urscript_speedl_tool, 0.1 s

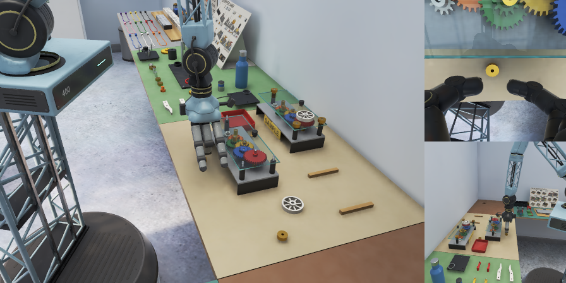R -28 607 901, 1 100 -6, 27 -6 -96, 33, tips 0 -29 158, 30 124 157, 0 27 160, -30 123 159. Base. Camera 666, 0 54 84, 100 0 0

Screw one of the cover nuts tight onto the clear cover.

speedl(in_tool([0.000, -0.001, 0.055, 0.00, 0.00, 0.00]), a=5)
rq_move(200)
set_thumb([0.000, 0.000, 0.000])
set_index([0.000, 0.000, 0.000])
set_middle([0.000, 0.000, 0.000])
set_ring([0.000, 0.000, 0.000])
set_base([0.000, 0.000, 0.00])
